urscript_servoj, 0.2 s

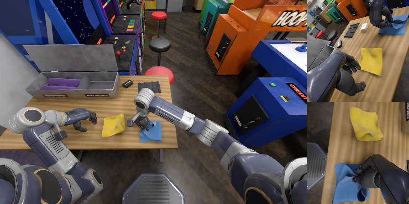R joints 1 47 -63 83 42 -96 5, 389 40 46, -25 -43 -87, 43 76 -50, 0, tips 16 42 125, 24 53 127, 3 50 126, -13 47 122, -27 48 109. L joints 41 15 1 115 40 -114 -55, 372 317 112, 0 0 -100, -82 57 0, 35, tips 15 -22 124, 21 -72 125, 4 -72 125, -13 -72 121, -27 -74 109. Torso joints 590. Base. Head 0 52. Camera 108 1 644, 61 0 -79, 0 -100 0
servoj([0.0167, 0.8174, -1.1071, 1.4411, 0.7274, -1.6798, 0.0787]) # right
rq_move(255) # right
set_thumb([0.016, 0.042, 0.125]) # right
set_index([0.024, 0.053, 0.127]) # right
set_middle([0.003, 0.050, 0.126]) # right
set_ring([-0.013, 0.047, 0.122]) # right
set_little([-0.027, 0.048, 0.109]) # right
servoj([0.7070, 0.2555, 0.0261, 2.0017, 0.6907, -1.9863, -0.9668]) # left
rq_move(161) # left
set_thumb([0.015, -0.022, 0.124]) # left
set_index([0.021, -0.072, 0.125]) # left
set_middle([0.004, -0.072, 0.125]) # left
set_ring([-0.013, -0.072, 0.121]) # left
set_little([-0.027, -0.074, 0.109]) # left
set_torso([0.590])
set_base([0.000, 0.000, 0.0000])
set_head([-0.0007, 0.9081])

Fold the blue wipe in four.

servoj([0.0160, 0.8223, -1.1152, 1.4377, 0.7414, -1.6752, 0.0269]) # right
set_thumb([0.018, 0.067, 0.114]) # right
set_index([0.019, 0.035, 0.119]) # right
set_middle([0.004, 0.043, 0.122]) # right
rq_move(160) # left
set_thumb([0.015, -0.021, 0.124]) # left
